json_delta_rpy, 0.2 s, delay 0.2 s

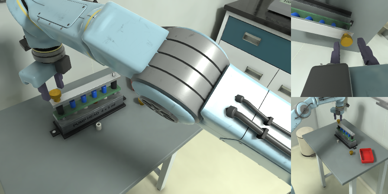R 732 219 162, 0 0 -100, -46 89 0, 41. Camera 297 335 527, 50 -52 -69, -65 -75 8

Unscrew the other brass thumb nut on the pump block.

{"arm": {"position": {"x": -0.7, "y": 1.4, "z": -2.9}}}
